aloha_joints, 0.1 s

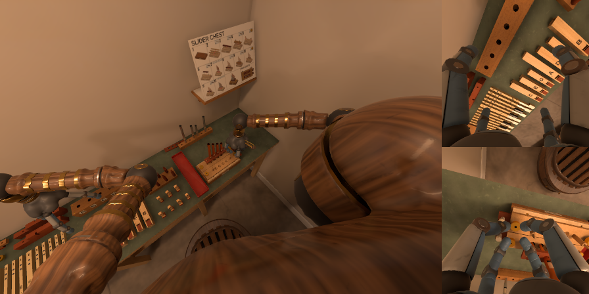R joints 71 71 -117 113 61 -74 -20, 533 -342 883, 0 1 -100, 33 94 1, 36, tips 0 -28 179, 27 0 179, 0 28 179, -28 0 179. L joints -22 50 84 107 -52 -105 12, 536 541 980, 0 0 -100, 0 -100 0, 195, tips 0 110 179, 110 0 179, 0 -110 179, -110 0 179. Torso joints 484. Base. Head -25 56. Camera 101 -32 1716, 50 -24 -83, -42 -91 0
[-0.376, 0.879, 1.468, 1.871, -0.916, -1.838, 0.204, 1.00, 0.000, 0.110, 0.179, 0.110, 0.000, 0.179, 0.000, -0.110, 0.179, -0.110, 0.000, 0.179, 1.237, 1.243, -2.045, 1.970, 1.064, -1.286, -0.352, 0.18, 0.000, -0.028, 0.179, 0.027, 0.000, 0.179, 0.000, 0.028, 0.179, -0.028, 0.000, 0.179, 0.484, 0.000, 0.000, 0.000, -0.438, 0.980]

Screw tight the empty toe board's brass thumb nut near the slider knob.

[-0.376, 0.879, 1.468, 1.871, -0.916, -1.838, 0.204, 1.00, 0.000, 0.110, 0.179, 0.110, 0.000, 0.179, 0.000, -0.110, 0.179, -0.110, 0.000, 0.179, 1.264, 1.236, -2.013, 1.974, 1.094, -1.312, -0.271, 0.19, 0.000, -0.028, 0.179, 0.028, 0.000, 0.179, 0.000, 0.028, 0.179, -0.028, 0.000, 0.179, 0.484, 0.000, 0.000, 0.000, -0.435, 0.980]
